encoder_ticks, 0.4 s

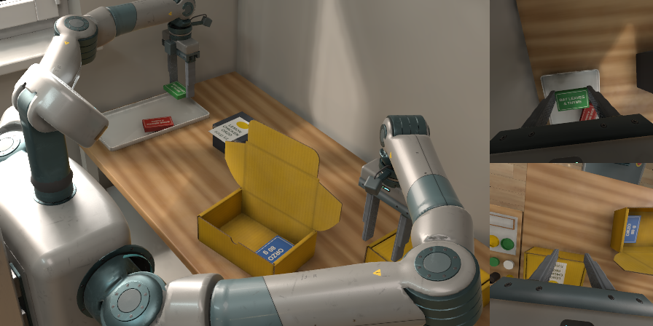R joints 115 47 -103 103 -73 92 -127, 588 -277 161, 1 0 -100, -1 100 0, 64. L joints 106 50 -114 50 -75 88 -4, 699 597 78, 0 0 -100, -2 -100 0, 78. Torso joints 537. Base. Camera -231 -823 1034, 52 62 -59, 78 -62 3
3358,2582,878,3216,1220,3093,606,64,3256,2618,752,2613,1197,3049,2005,78,537,0,0,2048

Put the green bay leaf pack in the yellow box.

3358,2582,878,3216,1220,3093,606,64,3262,2614,754,2605,1197,3060,2001,75,537,0,0,2048
